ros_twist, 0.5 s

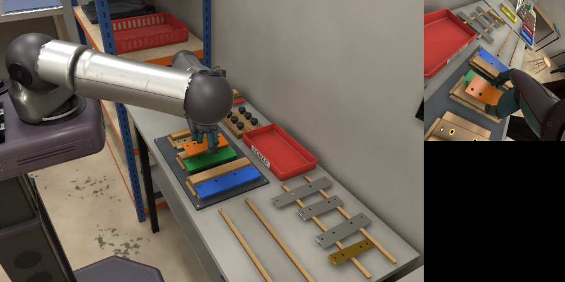R 430 1 920, 0 12 -99, 0 -99 -12, 45, tips 15 16 124, 23 77 125, 6 77 125, -11 43 56, -22 42 51. Base. Camera 76 -731 1552, 36 71 -61, 89 -46 0

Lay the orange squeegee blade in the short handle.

twist: {linear: {x: 0.004, y: 0.136, z: -0.039}, angular: {x: 0.02, y: -0.01, z: 0.00}}
gripper: {position: 0.031}
thumb: {thumb_x: 0.000, thumb_y: 0.000, thumb_z: 0.000}
index: {index_x: 0.000, index_y: 0.000, index_z: 0.000}
middle: {middle_x: 0.000, middle_y: 0.000, middle_z: 0.000}
ring: {ring_x: 0.000, ring_y: 0.000, ring_z: 0.000}
little: {little_x: 0.000, little_y: 0.000, little_z: 0.000}
cmd_vel: {linear: {x: 0.000, y: 0.000}, angular: {z: 0.000}}
